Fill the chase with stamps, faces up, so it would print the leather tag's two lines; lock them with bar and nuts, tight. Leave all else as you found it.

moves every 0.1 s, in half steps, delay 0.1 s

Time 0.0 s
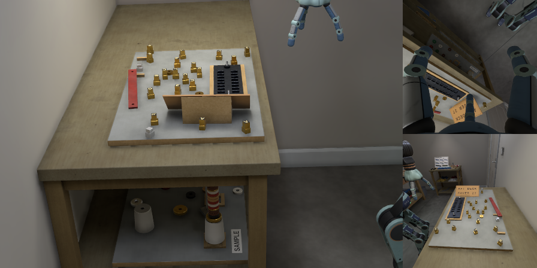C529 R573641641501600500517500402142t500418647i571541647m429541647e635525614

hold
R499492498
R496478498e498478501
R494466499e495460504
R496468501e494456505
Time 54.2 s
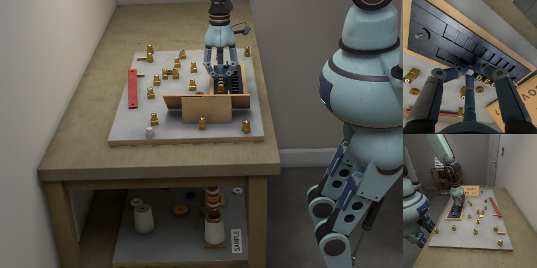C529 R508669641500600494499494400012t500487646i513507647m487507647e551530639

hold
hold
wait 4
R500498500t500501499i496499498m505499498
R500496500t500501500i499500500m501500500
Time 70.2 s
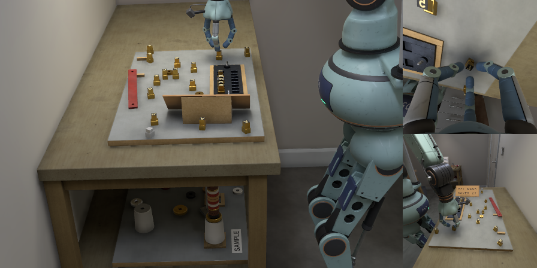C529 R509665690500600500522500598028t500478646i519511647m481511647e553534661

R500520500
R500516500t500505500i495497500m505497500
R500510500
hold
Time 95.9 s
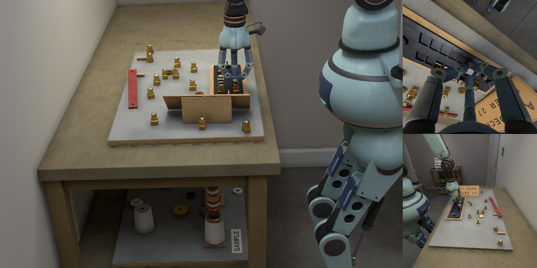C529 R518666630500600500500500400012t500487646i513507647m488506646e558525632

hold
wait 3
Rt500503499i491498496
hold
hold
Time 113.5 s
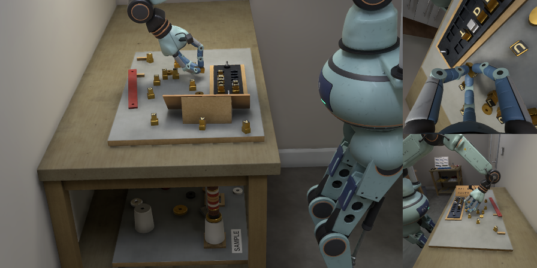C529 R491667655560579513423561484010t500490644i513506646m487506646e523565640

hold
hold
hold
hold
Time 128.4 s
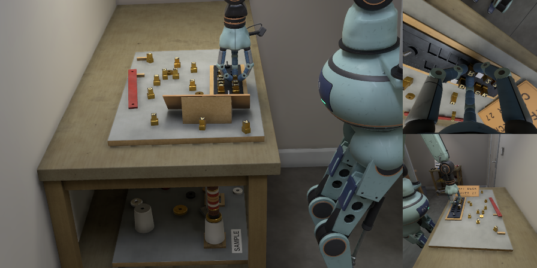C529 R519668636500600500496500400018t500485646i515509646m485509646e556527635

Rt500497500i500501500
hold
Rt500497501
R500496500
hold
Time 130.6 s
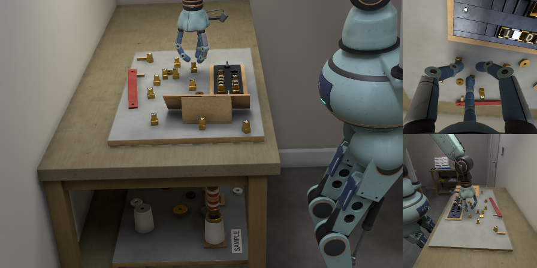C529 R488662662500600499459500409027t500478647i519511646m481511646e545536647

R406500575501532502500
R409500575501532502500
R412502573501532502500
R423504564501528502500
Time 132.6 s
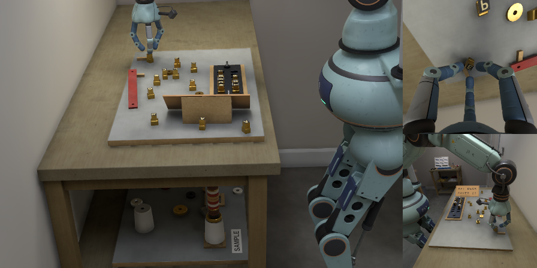C529 R453665691500600500426500432027t500478647i519511646m481511646e526567662

R500520500
R500516500t500506500i496498500m504498500
R500510500
R500504500m504498500
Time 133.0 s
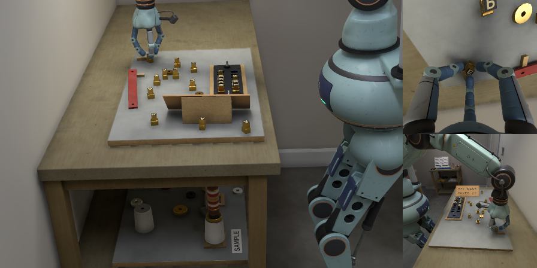C529 R453669691500600500428500431024t500481647i517510646m482510647e526569663

Rt500506500i496498500m504498500
Rt500505500i496498500m504498500
R500500500t500506500i496498500m504497500
Rt500501499i499499499m501499499
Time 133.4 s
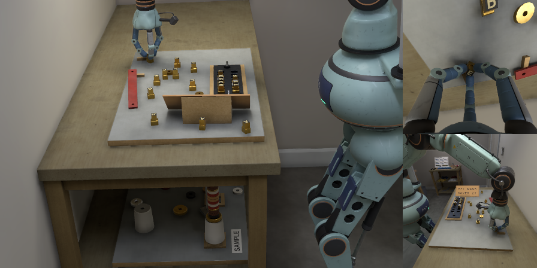C529 R453669691500600500427500431014t500487647i514508647m486508647e526569663

Rt500504498i495497497m505497497
Rt500504497i493496496m507497496
Rt500505498
R500492500m507497497
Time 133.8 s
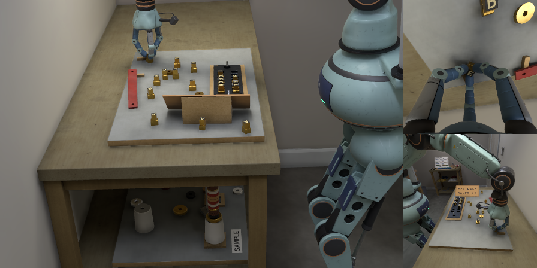C529 R453670691500600500427500431012t500488646i513507646m487507646e526569663

R500480500
R500464500
R502454499
R505456496500498500500
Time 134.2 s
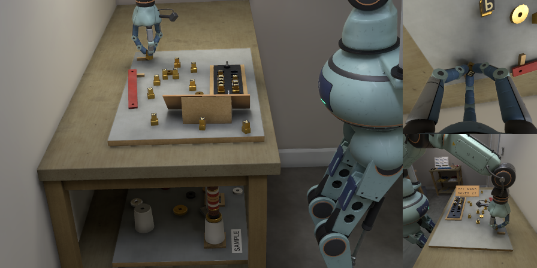C529 R453664691500600500427500431011t500489646i513507646m487507646e527565662

R514468491500494500500
R532484476500488500500
R552494459499484498500
R572498443499476498500
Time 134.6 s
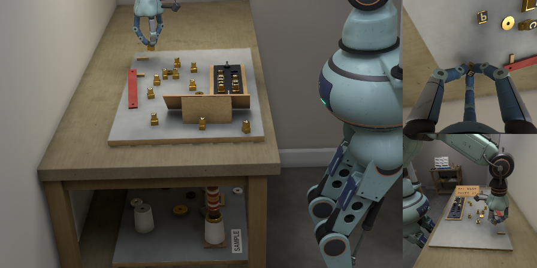C529 R458659687500600500432500427011t500489646i513507646m487507646e532555659

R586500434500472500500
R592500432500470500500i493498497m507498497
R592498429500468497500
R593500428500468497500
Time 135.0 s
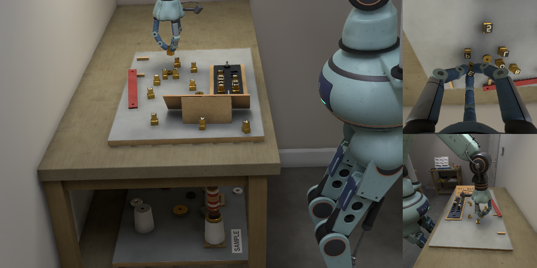C529 R474659675499600500446499416011t500489646i513507646m487507646e540543653

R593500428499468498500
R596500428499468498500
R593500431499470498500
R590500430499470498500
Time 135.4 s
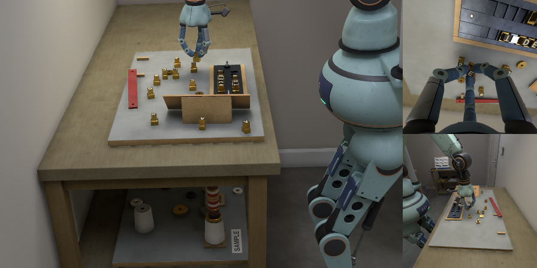C529 R497658658499600500471500404010t500490646i513507646m487507646e554529643

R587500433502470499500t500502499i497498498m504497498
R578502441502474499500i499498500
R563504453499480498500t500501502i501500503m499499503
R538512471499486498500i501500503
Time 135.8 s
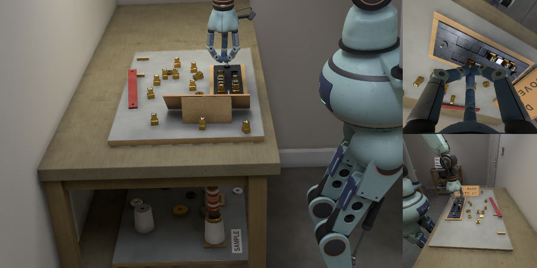C529 R515659644499600501491501400001t500492645i508505644m493505644e562523638

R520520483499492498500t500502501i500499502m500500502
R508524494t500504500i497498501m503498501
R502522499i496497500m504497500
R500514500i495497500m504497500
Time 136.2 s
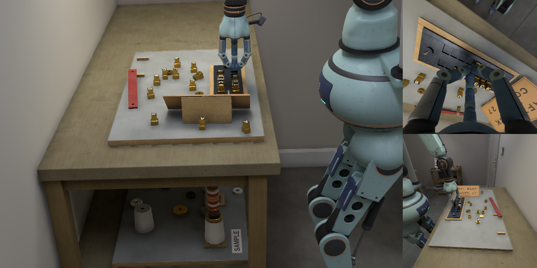C529 R519663641500600500496500400001t500493647i508505647m492505647e560524637

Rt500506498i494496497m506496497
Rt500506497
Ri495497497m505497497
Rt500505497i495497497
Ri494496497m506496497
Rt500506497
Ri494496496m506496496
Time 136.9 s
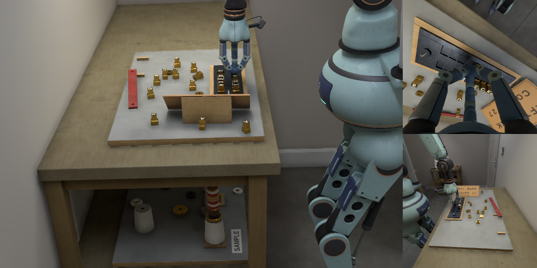C529 R519664641500600500496500400000t500494648i507504647m494504647e559524637

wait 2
R500498500
R500496500i494496497
R500490500t500499498i499499498m501499498
R500486500t500490499i508504499m492504499
R496488501500504500500t500483499i513508499m487508499
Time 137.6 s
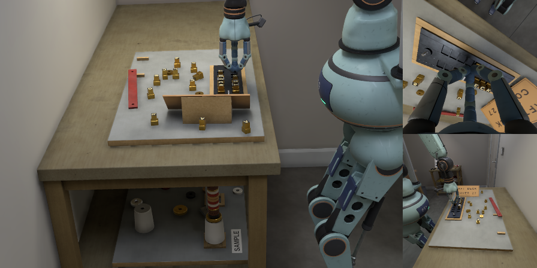C529 R519662641500600500496500400002t500491647i508504646m492505646e561523637

R489490506500510500500i513508500m487508500
R475494513500526500500m491505500
R455498521500544500500i504502500
R439502530500560500500m498500500
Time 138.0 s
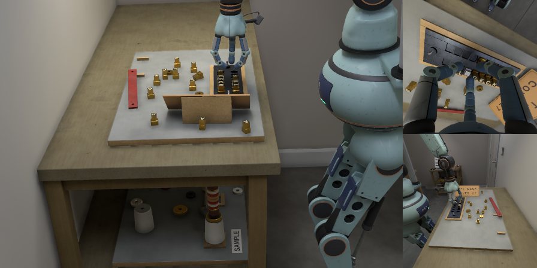C529 R513660643500600500477500403030t500477646i520512646m480512646e559524638

R426502536500572500500
R426502536498574501500
R432502533498568501500
R449508526500552500500
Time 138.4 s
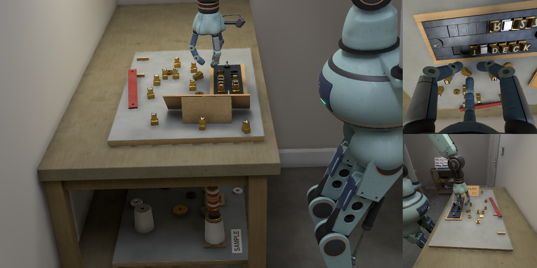C529 R499661650500600500435500424031t500476646i520512646m480511646e553529641

R464512517500536500500
R481516508501520502500
R494516502
R500512500
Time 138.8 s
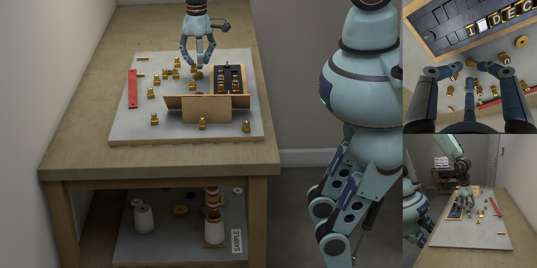C529 R493664653500600500419500441031t500476646i520512646m480511646e547534643

R500506500
hold
hold
hold
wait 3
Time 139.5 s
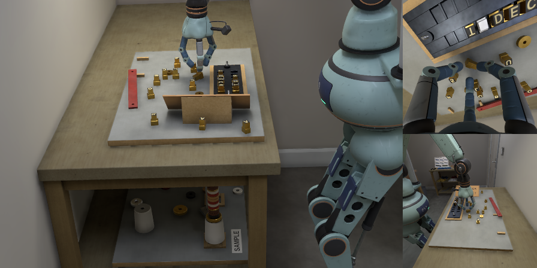C529 R493665653500600500419500441031t500476646i520512646m480511646e546534643

R500500500502498499500t500501500i499499500m501500500
R499500498505498496500t500505498i495497498m506497498
R499498496511494491500t500501500i499499500m501500500
R498498494517490486500t500504499i496497498m505498498
R495498494523486481500t500499501i501500501m499500501
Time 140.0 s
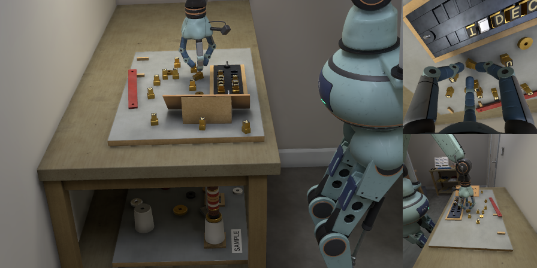C529 R493665653503600504421505439024t500479645i517510645m483510645e545535642

R492500494526484478500t500503499i496498499m504498499
R492500491528484474500t500499501i501501501m499500501
R494502489528484474500t500503499i496498499m504498499
R495502491527484473500t500500501i500500501m500500501
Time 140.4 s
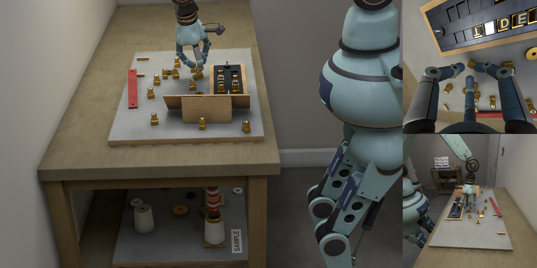C529 R492664652520594526433533433022t500480646i516509645m484509645e537542634

R495502494525484471500t500499501i502501501m498501501
R495502494521486475500
R496502495517490480500
R499502496513494487500
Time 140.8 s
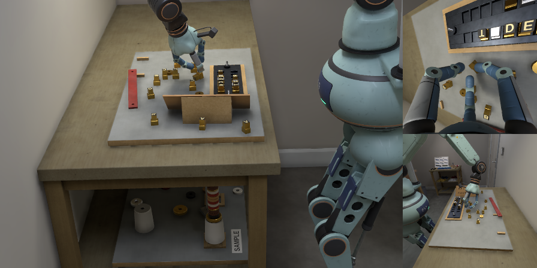C529 R491664651533583545449555434024t500480647i517510646m483510646e531551628

R500502497506496492500
hold
hold
hold
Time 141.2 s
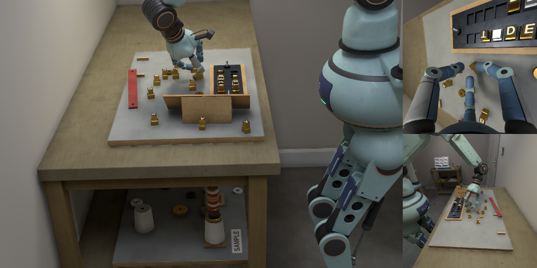C529 R491664651536579549453561436025t500479647i518510646m482510646e530553626

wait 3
R497506503502500499500
R495514504
R495520504
R497524503
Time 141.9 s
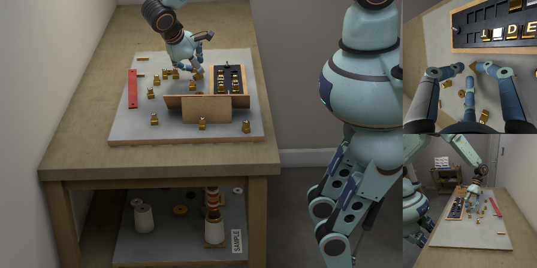C529 R490666652536579550454562436025t500479647i518510646m482510646e528555626

R500524500
R500520500
R500514500
R500512500
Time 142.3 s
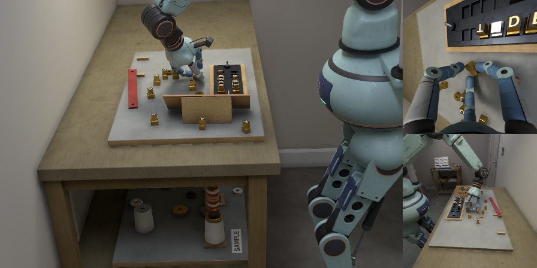C529 R490671652536579550454562436025t500479647i518510646m482510646e526558626

hold
hold
Ri496498500m504498500
hold
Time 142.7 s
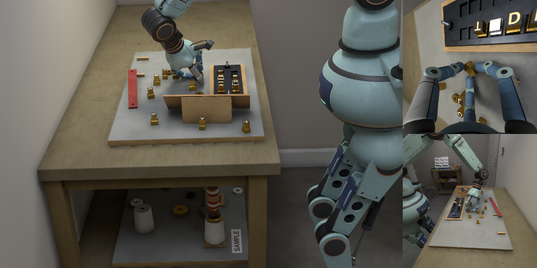C529 R490672652536579550454562436025t500479647i518510646m482510646e526559626

hold
Ri496498500m504498500
Ri496498500m504498500
Rt500502500i499500500m501500500
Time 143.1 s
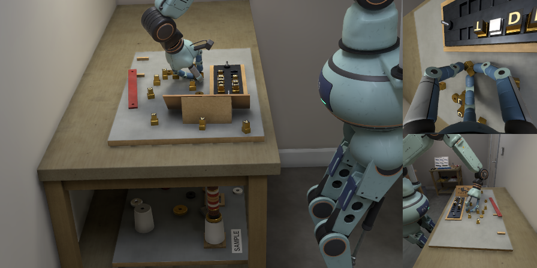C529 R490672652536579550454561436020t500479647i514508647m486508647e526559626

Rt500505498i496498497m504498497
Rt500506497i494497496m506497496
Rt500506498i493497497m507496497
Rt500504499m506497498
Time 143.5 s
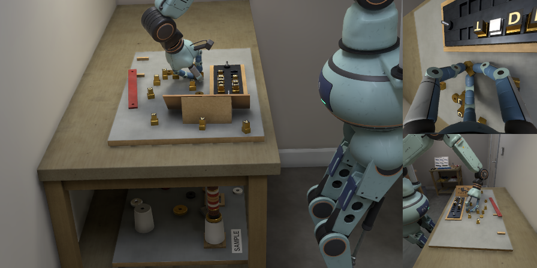C529 R490672652536579550454561436015t500483645i514506646m487507646e526559626

Rt500502500m506498498
Ri493498497m507498497
Rm507499497
hold
Ri492498497
hold
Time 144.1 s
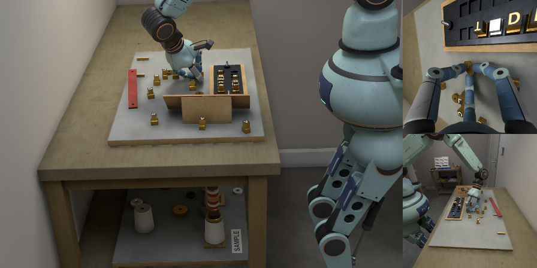C529 R490672652536579550454562436014t500484646i513506646m487506646e526559626

R500498500
R500494500
R500490500m507499497
R500488500t500502499i494498497m506498497
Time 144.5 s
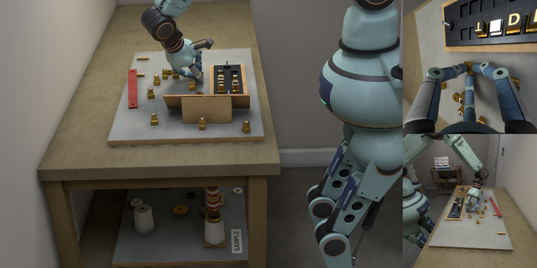C529 R490671652536579550454561436013t500485645i513506646m487506646e527558626

R501486502
R501484502
R500486500i493498497
R499490498
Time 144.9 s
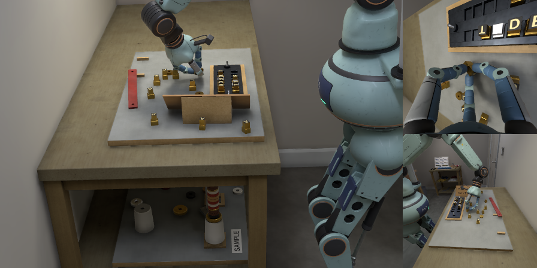C529 R490668652536579550454561436012t500486645i513506646m488506646e528556627

R500494500
Ri493499497
hold
hold
hold
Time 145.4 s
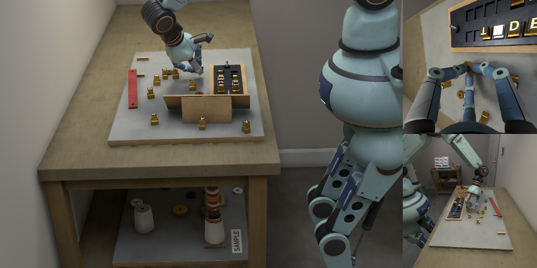C529 R490667652536579550454561436012t500486645i513506646m488506646e528555627

Ri494498497
hold
hold
R500498500
R500494500
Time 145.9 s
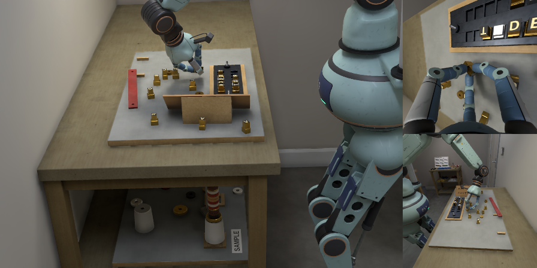C529 R490667652536579550454561436012t500486645i513505646m488506646e528555627

R500490500
R500490500
R499490498501500502500
R499494498502504506500
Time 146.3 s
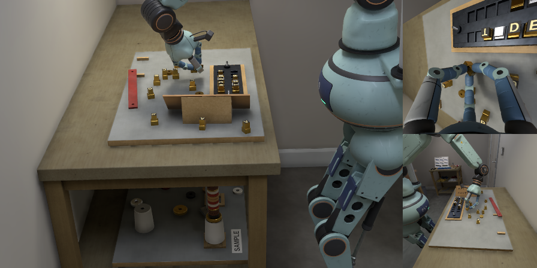C529 R490665652536579550453561436012t500486645i513505646m488506646e529554627

R502496499507514515500
R502498499515528527500
R502500496523544543500
R502500496530558558500
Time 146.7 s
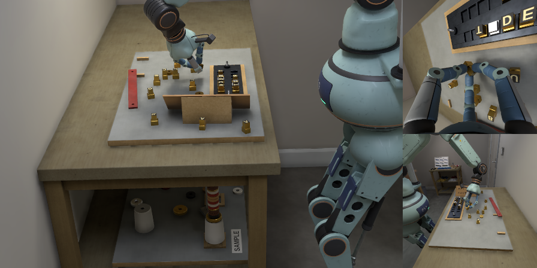C529 R490664652530580552431556454012t500486645i513505646m488506646e531551626

R502498496530566568500
R503500495529570572500
R502500493526570575500
R503500495521570576500
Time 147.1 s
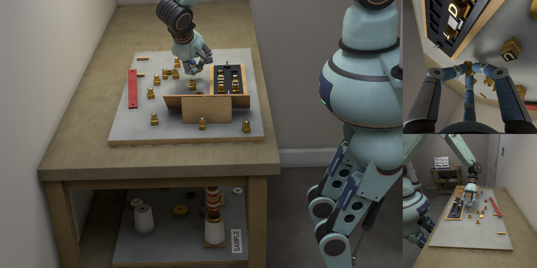C529 R490664651515580559401514507012t500486645i513505646m488506646e534547623

R503498495518570578500
R502500496514570579500
R502502496510566578500
R503500495507560575500
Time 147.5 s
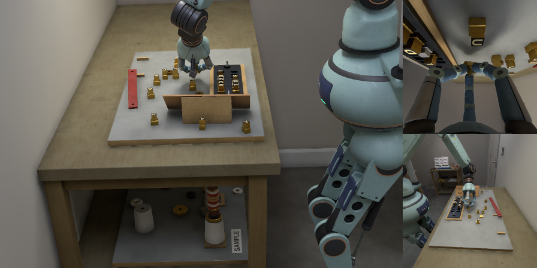C529 R490664650502577563420463547012t500486645i514505646m488506646e537544621

R502500496506548560500
R500502497503536544500
R500506497500520526500
R502508499
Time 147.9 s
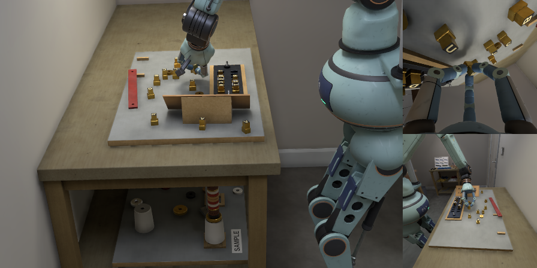C529 R490665649492574567459436565012t500486645i514505646m488506646e538544619

R501512502500502503500
R500514500
R500510500
R500506500
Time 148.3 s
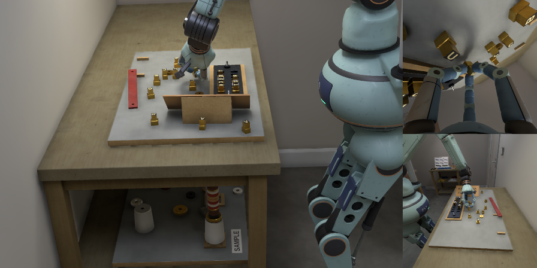C529 R490667649491573567462435566012t500486645i514505646m488506646e537545618

hold
hold
hold
R500504500
R500508500
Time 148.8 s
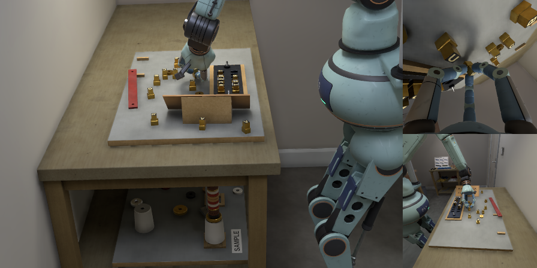C529 R490668649491573567462435566012t500486645i514505646m488506646e536546618

R500510500
R500510500
R500508500
R500506500
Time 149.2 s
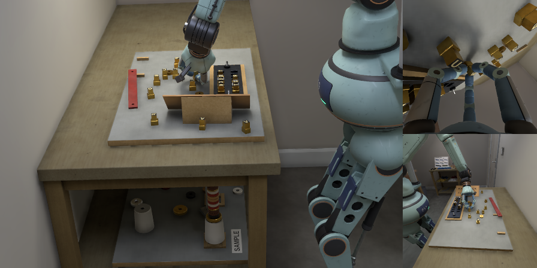C529 R490670649491573567462435566012t500486645i513505646m488506646e535547618

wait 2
Ri496499498m505498498
Ri499500499m502499499
Rt500499500i501500500m499501500
Rt500496500i503501500m497502500
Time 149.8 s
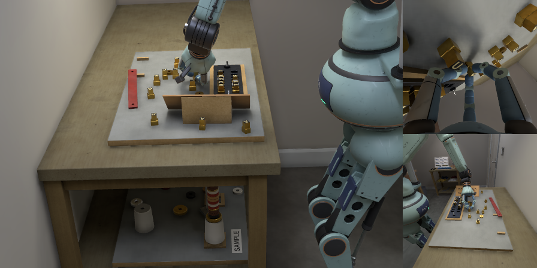C529 R490670649491573567462435566012t500486645i513506646m487506646e535547618

Rt500495500i503502500m496502500
Rt500497500i503502500m497502500
hold
hold
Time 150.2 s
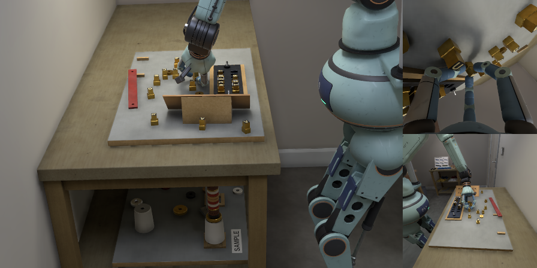C529 R490670649491573567462435566021t500482645i517508646m483508646e535548618

Rt500499501i502502500m499501500
Rt500498501m498502500
Rt500497502i501502501
hold
Rt500498501i500501501m499501501
Ri500501500
R499494496t500498501
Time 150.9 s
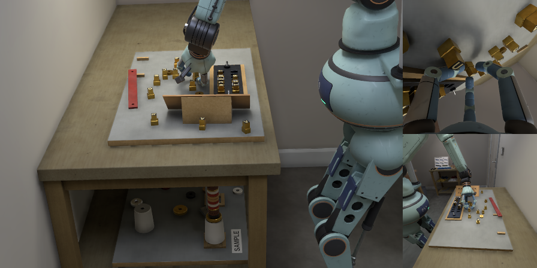C529 R490670649491573567462435566026t500480646i519510647m481510646e535547618

R501488492t500497501
R502482490t500499500
R501480489
R501482489
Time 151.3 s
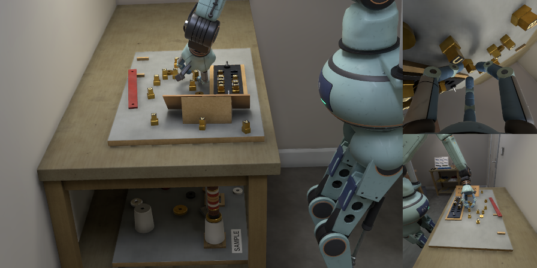C529 R490667647491573567462435566028t500478647i519511647m480511647e537545617

R501488492
R500492497
hold
R500500500
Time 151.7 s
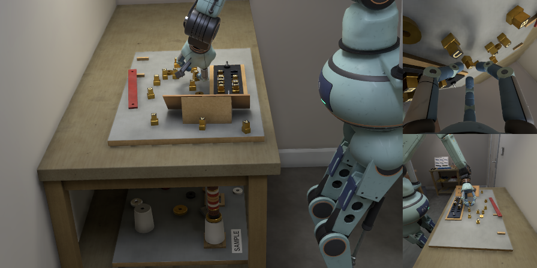C529 R491665646491573567462435566028t500478646i519511647m480511647e538544617

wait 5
R500498500
R500494500
R500488500
R500484500
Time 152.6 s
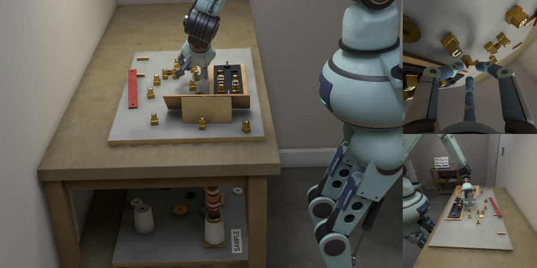C529 R490664646491573567462435566028t500478646i519511647m480511647e539543617

R501486502498496494500
R500490503494488489500
R498494507487474477500
R499496508479458465500
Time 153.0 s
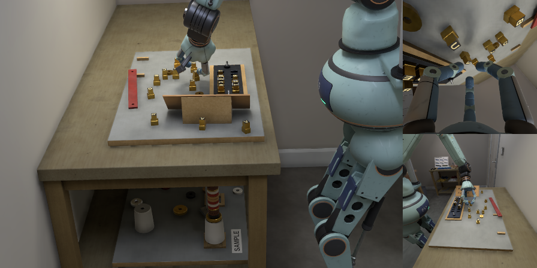C529 R491662647492578562450443565028t500478646i519511647m480511647e541540619

R497496513473444458500
R497498515469434456500
R497498515467428460500
R499498514468428464500
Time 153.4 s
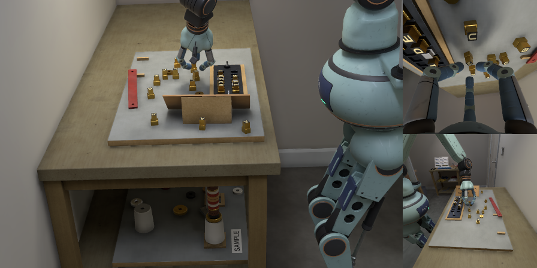C529 R490662649494592540412477541028t500478646i519511647m481511647e545535629

R499498514469428471500
R497498515467428476500
R497500515469430481500
R497504513471434487500
